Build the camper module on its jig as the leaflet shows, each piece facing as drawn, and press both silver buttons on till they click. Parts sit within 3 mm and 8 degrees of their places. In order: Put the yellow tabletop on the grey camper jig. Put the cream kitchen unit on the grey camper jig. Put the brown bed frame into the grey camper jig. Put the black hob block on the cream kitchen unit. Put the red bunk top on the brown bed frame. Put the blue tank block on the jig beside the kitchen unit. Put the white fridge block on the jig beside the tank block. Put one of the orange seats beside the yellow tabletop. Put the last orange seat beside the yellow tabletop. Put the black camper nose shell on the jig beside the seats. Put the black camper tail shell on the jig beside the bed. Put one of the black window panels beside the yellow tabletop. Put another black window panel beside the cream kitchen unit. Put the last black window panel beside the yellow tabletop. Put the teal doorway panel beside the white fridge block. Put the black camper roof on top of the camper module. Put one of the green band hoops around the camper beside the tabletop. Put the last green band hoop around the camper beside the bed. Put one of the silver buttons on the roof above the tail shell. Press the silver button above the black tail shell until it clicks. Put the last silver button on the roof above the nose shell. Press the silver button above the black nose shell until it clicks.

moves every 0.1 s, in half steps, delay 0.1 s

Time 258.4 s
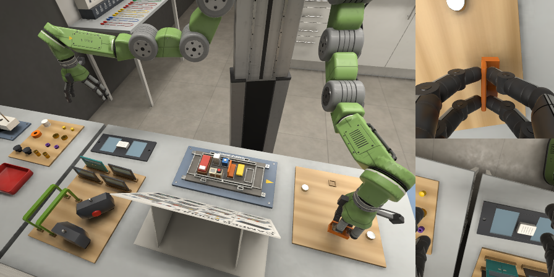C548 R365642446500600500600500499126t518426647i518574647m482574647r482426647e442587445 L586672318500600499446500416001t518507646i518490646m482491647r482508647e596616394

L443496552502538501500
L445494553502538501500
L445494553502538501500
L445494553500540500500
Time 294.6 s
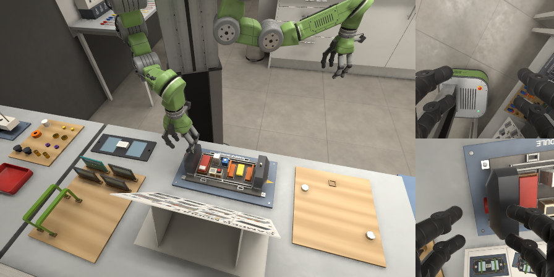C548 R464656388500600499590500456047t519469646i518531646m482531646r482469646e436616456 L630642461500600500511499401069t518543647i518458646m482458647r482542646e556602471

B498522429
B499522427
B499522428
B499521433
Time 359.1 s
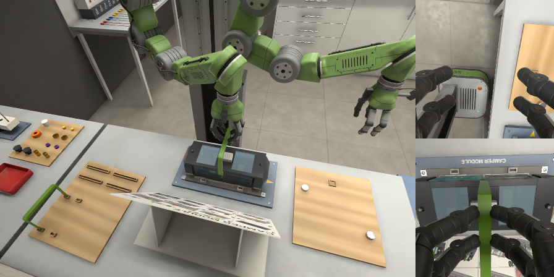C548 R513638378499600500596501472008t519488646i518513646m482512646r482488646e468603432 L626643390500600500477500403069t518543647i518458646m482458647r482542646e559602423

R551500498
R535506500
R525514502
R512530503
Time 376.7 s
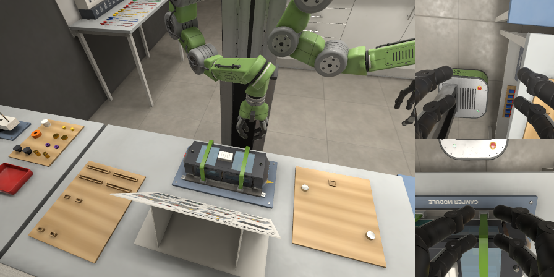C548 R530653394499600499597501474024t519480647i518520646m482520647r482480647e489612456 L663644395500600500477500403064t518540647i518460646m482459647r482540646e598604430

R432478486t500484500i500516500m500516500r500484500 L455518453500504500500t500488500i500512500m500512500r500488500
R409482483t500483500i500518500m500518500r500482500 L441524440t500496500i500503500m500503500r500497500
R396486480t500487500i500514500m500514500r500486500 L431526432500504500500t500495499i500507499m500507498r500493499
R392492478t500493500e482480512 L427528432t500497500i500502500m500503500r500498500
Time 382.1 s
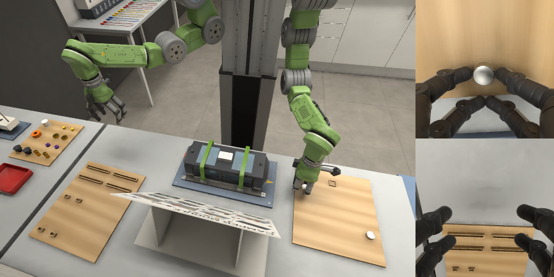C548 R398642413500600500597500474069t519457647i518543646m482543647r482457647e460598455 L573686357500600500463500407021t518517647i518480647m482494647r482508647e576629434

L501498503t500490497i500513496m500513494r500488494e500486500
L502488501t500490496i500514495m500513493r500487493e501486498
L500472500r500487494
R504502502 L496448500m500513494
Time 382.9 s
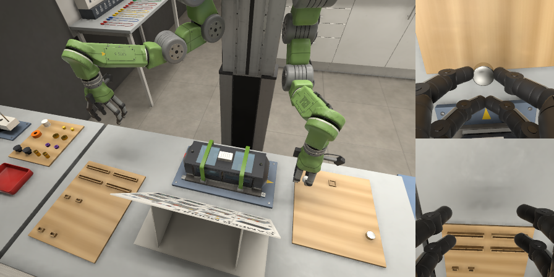C548 R399642413500600500597500474069t519457647i518543646m482543647r482457647e461598455 L567666355500600499464499407019t518516647i518481646m482495646r482507646e575621430

L416444469502498501500t500491497i500512496m500512495r500488495
L406464467t500492497i500511496m500510495r500490495
L402476465499498502500t500491497i500512496m500511495r500488495
L399482466499498502500t500491496i500514495m500513494r500487494
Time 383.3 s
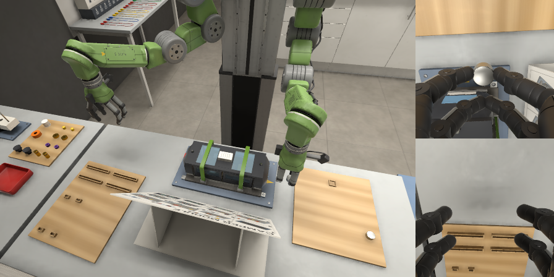C548 R398643413500600500597500474069t519457647i518543646m482543647r482457647e461598455 L545657346501600500466500406018t518516647i518481646m482496646r482507646e569617418

L397484472499498502500
L397484481499498502500
L395484491499498502500
L396484506499498502500
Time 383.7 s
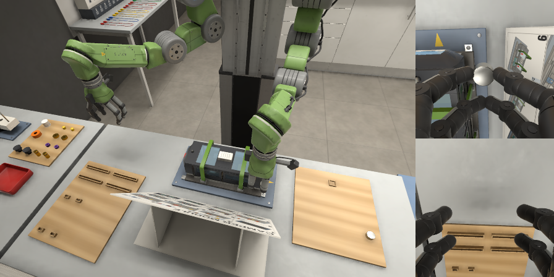C548 R398643413500600500597500474069t519457647i518543646m482543647r482457647e461598455 L524654343501600500467501406018t518515646i518481646m482496646r482507646e558613408

L397482522499496502500
L402482537
L407482550499498502500
L416484565499498502500
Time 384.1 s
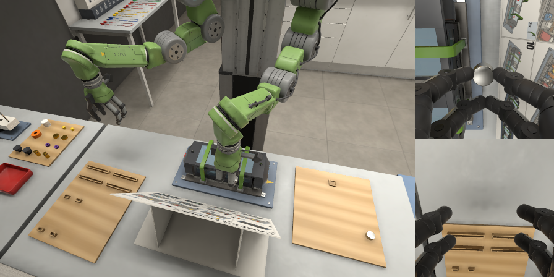C548 R398643413500600500597500474069t519457647i518543646m482543647r482457647e461598455 L500650351501600500469500405018t518515646i518481646m482496646r482507646e548611407

L423486574499498502500t500494498i500509497m500509496r500491496e469492526
L429486581499498502500i500508498m500507497r500492497
L433486582501498503500t500496498i500507498m500506497r500494497
L435488583501498503500t500496499i500506499m500505498r500494498
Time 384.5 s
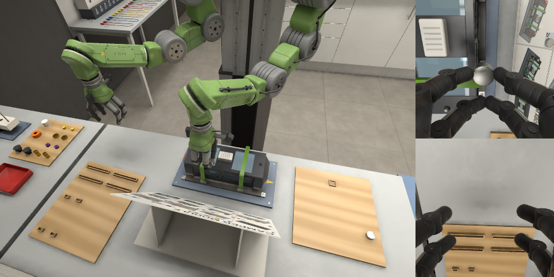C548 R398643413500600500597500474069t519457647i518543646m482543647r482457647e461598455 L486648367501600499470500404019t518516647i518481646m482495646r482507646e542609414

L435490581t500495498i500508497m500507497r500493497
L440498577502498501500t500495499i500506498m500506498r500494498
L448506567t500494498i500508497m500507497r500492497
L470516541t500495498i500506498m500506497r500494497
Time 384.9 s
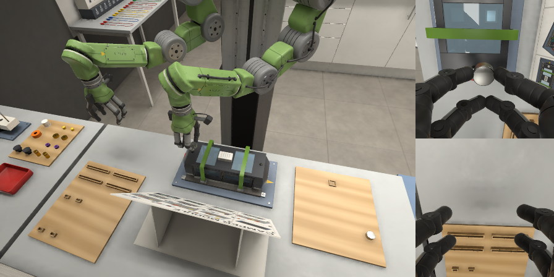C548 R398643413500600500597500474069t519457647i518543646m482543647r482457647e461598455 L472648383501600500472500404019t518516647i518481646m482495647r482507647e536609419

L490520518t500494498i500508498m500507497r500492497
L502514505t500496498i500506498m500506497r500494497
hold
hold
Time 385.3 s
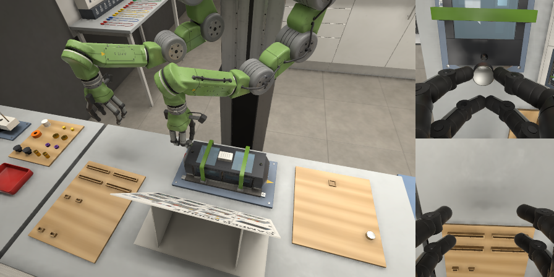C548 R398643413500600500597500474069t519457647i518543646m482543647r482457647e461598455 L471651385500600500472500404019t518516646i518481646m482495646r482507646e536611420

hold
R501498503 L504504502
L506510500
L509520499498498499500
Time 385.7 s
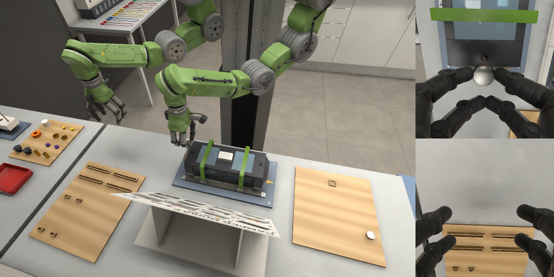C548 R398643413500600500597500474069t519457647i518543646m482543647r482457647e461598455 L471653385500600500472500404019t518516646i518481646m482495646r482507646e536612420

L509526499
L506528500
L506526500
L504520502
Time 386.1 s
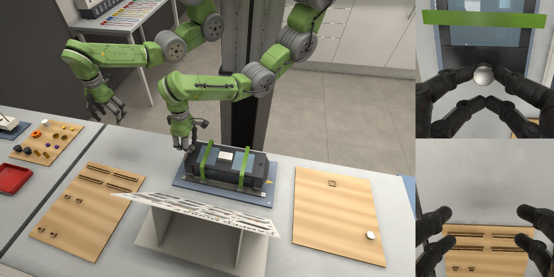C548 R398643413500600500597500474069t519457647i518543646m482543647r482457647e461598455 L472659385501600499472500404019t518516646i518481646m482495646r482507646e537615421

L502514501
L501510503
L502506501
L504504502
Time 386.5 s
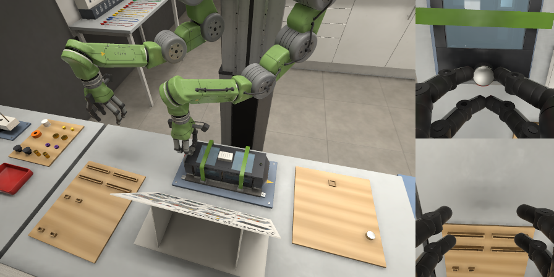C548 R398643413500600500597500474069t519457647i518543646m482543647r482457647e461598455 L472661385501600499472499404019t518516646i518481646m482495646r482507646e538617421

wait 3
Lt500498499i500503499m500503499r500497499
L502498501t500499500i500500501m500501500r500499500
Lt500501500i500499500m500499500r500501500
Lt500502500i500498500m500498500r500502500
Lt500503500m500498500r500502500
L503496503t500503500i500497500m500497500r500503500
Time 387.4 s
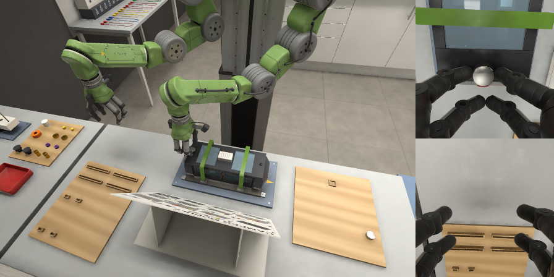C548 R398643413500600500597500474069t519457647i518543646m482543647r482457647e461598455 L472661385501600499472500404024t518519646i518478646m482493647r482510647e538617421

L503490503t500506500i500494500m500489500r500511500
L501482503t500497500i500503500m500501500r500497500
L501480503m500505500r500495500
L501482503i500505500m500505500r500494500
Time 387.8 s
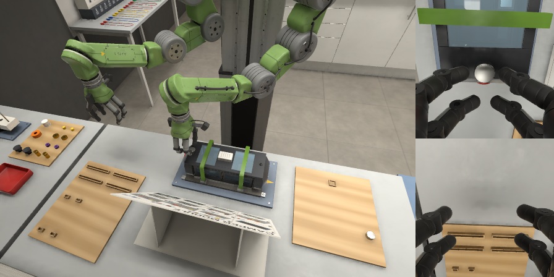C548 R398643413500600500597500474069t519457647i518543646m482543647r482457647e461598455 L472658385500600499472499404024t518518646i518478647m482491647r482511647e537616421

L503488503t500495500i500505500m500505500r500494500
Lt500496500i500505500r500495500
Lt500496500i500505500
L502502501t500495500i500505500
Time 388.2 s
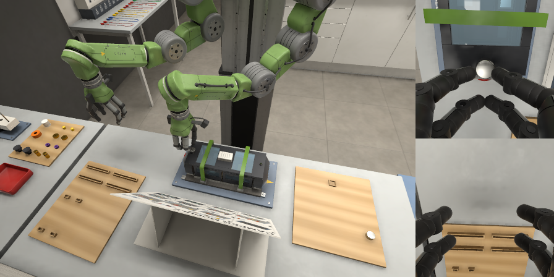C548 R398643413500600500597500474069t519457647i518543646m482543647r482457647e461598455 L472657385501600499472499404012t518513646i518485647m482493648r482507648e537615421

L502502501i500505500
L504504502t500495500i500505500
L504504502t500495500i500505500
L502504501t500495500i500505500
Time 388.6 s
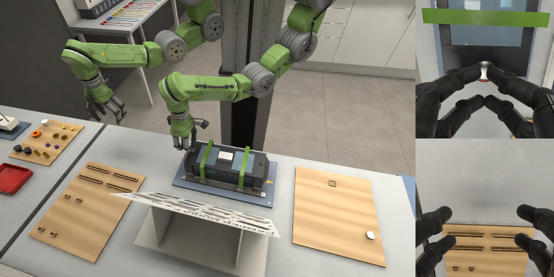C548 R398643413500600500597500474069t519457647i518543646m482543647r482457647e461598455 L472658385501600499472500404001t518507646i518490647m482493648r482507648e537615421

L502502501i500505500
L504504502i500505500
Lt500492496i500512494m500514493r500486493
Lt500485492i500522488m500525486r500475486
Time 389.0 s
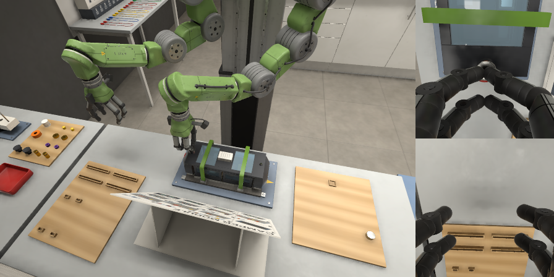C548 R398643413500600500597500474069t519457647i518543646m482543647r482457647e461598455 L472658385501600499472499404000t518504646i518493646m482495647r482506647e537615421

Lt500478487i500531480m500533478r500466478
Li500530481
Lr500468479
L503506503
L503508503
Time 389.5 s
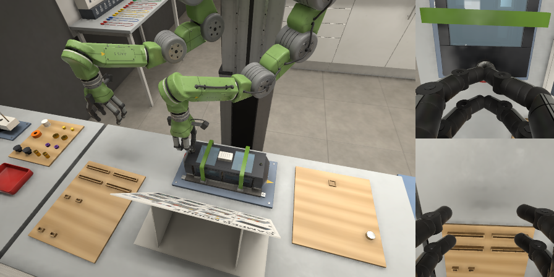C548 R398643413500600500597500474069t519457647i518543646m482543647r482457647e461598455 L472658385501600499472499404000t518503646i518494646m482495647r482505647e537616421

L504512502502500501500
L504516502
L504518502
L504520502
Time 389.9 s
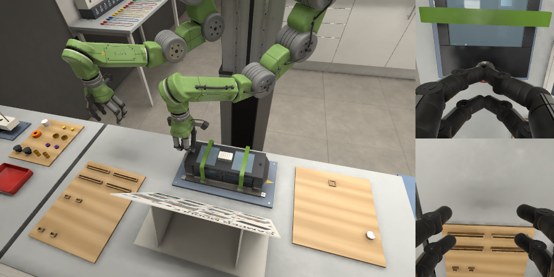C548 R398642413500600500597500474069t519457647i518543646m482543647r482457647e461598455 L472659385500600499473499404000t519503645i518493646m482495647r482505647e537616421

hold
hold
L506508502
L506496500i500529482m500532479
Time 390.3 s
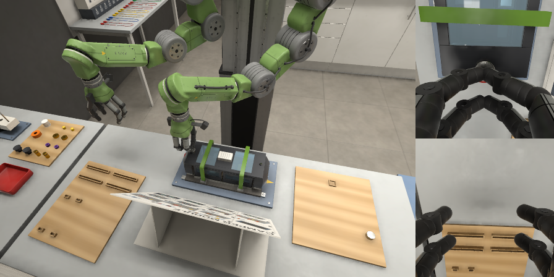C548 R398642413500600500597500474069t519457647i518543646m482543647r482457647e461598455 L472659385501600499472499404000t518503645i518493645m482495647r482505647e537615421

L514478497501498503500t500490493i500519489m500521487r500480487
L529462488499494502500t500508499i500498498m500498497r500503497
L558468477499488502500t500519501i500482501m500481500r500519500
L581482462500482500500t500520502i500480502m500479501r500520501
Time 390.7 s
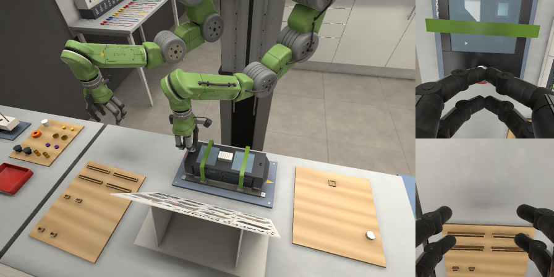C548 R398643413500600500597500474069t519457647i518543646m482543647r482457647e461597455 L478653382500600499477499403005t518512645i518490644m482491645r482510645e541615420

L593494455500478500500
L595502451501476498500
L593506448501476498500t500502500
L593506450501476498500
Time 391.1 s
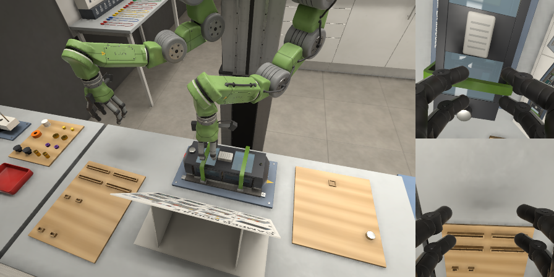C548 R398642413500600500597500474069t519457647i518543646m482543647r482457647e461597455 L497653371499600500494500400035t518526647i518475647m482474647r482525647e552616420

L595506451501476498500
L596506452501478498500
L596504452498478499500
L594506453498476499500
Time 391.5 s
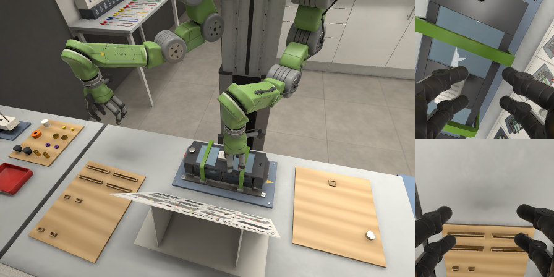C548 R398643413500600500597500474069t519457647i518543646m482543647r482457647e461598455 L517654360499600500511500401035t518526647i518474647m482474647r482526647e560618420

L594508453499476497500
L595506451499478497500
L595506451501478498500
L595504451500476500500
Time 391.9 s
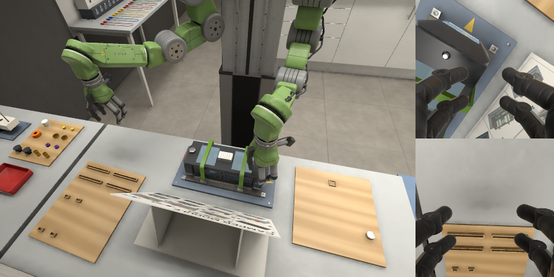C548 R398643413500600500597500474069t519457647i518543646m482543647r482457647e461598455 L540656348500600500530501405035t518526647i518474647m482474647r482526647e566618417

L594504453498476499500
L594506453499478497500
L592504452499478497500
L594504453498476499500
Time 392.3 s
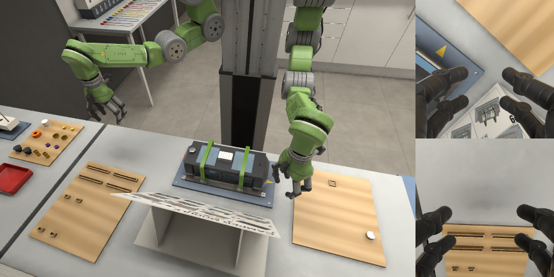C548 R398642413500600500597500474069t519457647i518543646m482543647r482457647e461598455 L558657339500600500544500410035t518526647i518474647m482474647r482526647e570618411

L595504451498476499500
L593504450499478497500
L592504452499478497500
L594504453498476499500
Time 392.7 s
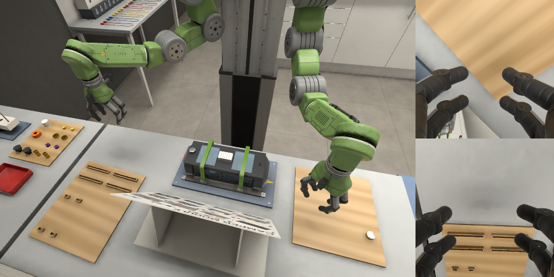C548 R398642413500600500597500474069t519457647i518543646m482543647r482457647e461598455 L578658328500600501559500419035t518526647i518474647m482474647r482526647e577616402

L594504453498476499500
L592506452498478499500
L589512453498478499500
L587522454498478499500
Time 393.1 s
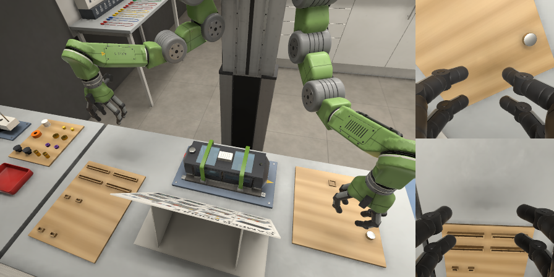C548 R399642413500600500597500474069t519457647i518543646m482543647r482457647e461598455 L600661316500600501574501432035t518526647i518474647m482474647r482526647e585612391

L578544459496480498500
L564562466496484498500
L542572478496488498500
L523570488
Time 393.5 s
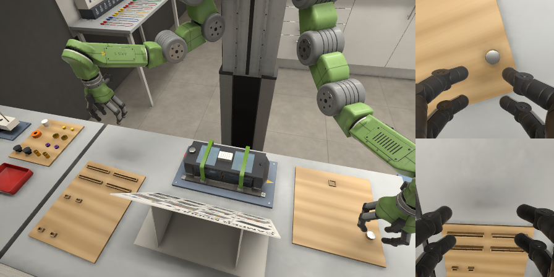C548 R399642413500600500597500474069t519457647i518543646m482543647r482457647e461598455 L612675309500600501581501441036t518526647i518474647m482474647r482526647e592609383

L508554497
L500534500
L497516503498498499500
hold
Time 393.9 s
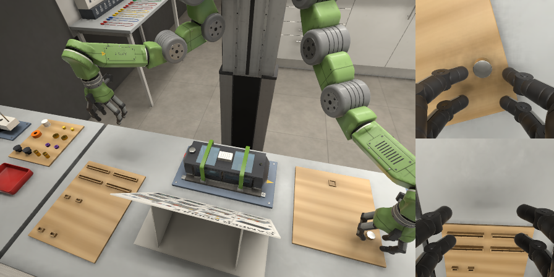C548 R399642413500600500597500474069t519457647i518543646m482543647r482457647e461598455 L613682308500600500581500441036t518526647i518474647m482474647r482526647e593608382

hold
hold
hold
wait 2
L497498503
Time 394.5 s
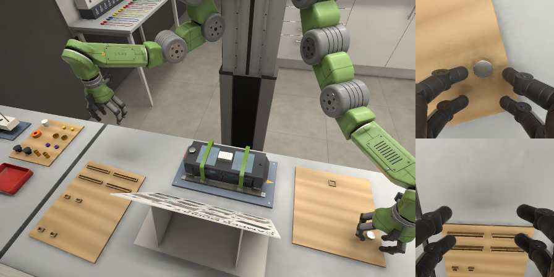C548 R399642413500600500597500474069t519457647i518543646m482543647r482457647e461598455 L613682308500600500581500442036t518526647i518474647m482474647r482526647e592609383

hold
hold
hold
L499502502500502500500
L499506502
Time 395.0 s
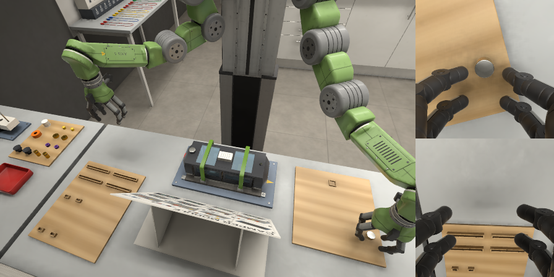C548 R399642413500600500597500474069t519457647i518543646m482543647r482457647e461598455 L613682308500600500581500442036t518526647i518474647m482474647r482526647e592609383

L498512504
L498518504t500497500i500503500m500503500r500497500
L499516502t500497499i500503499m500504499r500496499
L499508502t500494499i500508498m500509498r500491498
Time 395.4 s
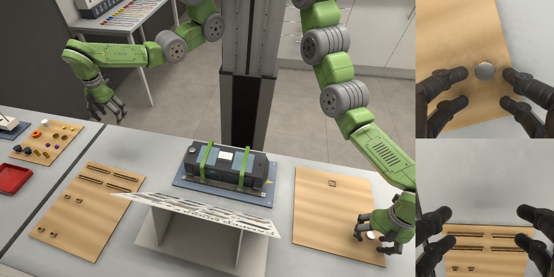C548 R399642413500600500597500474069t519457647i518543646m482543647r482457647e461598455 L612686308500600500581500441032t518524647i518476646m482476647r482524647e592608382

L499504502t500496500i500504500m500504500r500496500
L501502503t500496501i500503501m500504501r500497501
Lt500496501i500502501m500503501r500497501
Lt500495500i500504500m500505500r500496500
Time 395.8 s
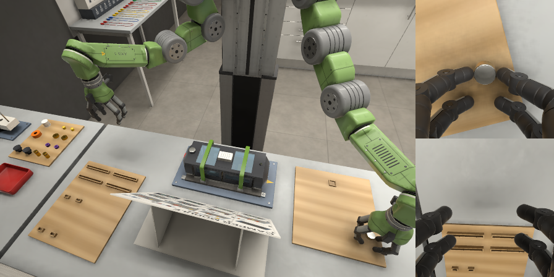C548 R399642413500600500597500474069t519457647i518543646m482543647r482457647e461598455 L612686309500600500581500441023t518519647i518480646m482481647r482519647e592608382

Lt500499500i500502500m500505500r500495500
Li500500499m500505500r500495500
Lm500505500r500495500
Lm500505500r500495500
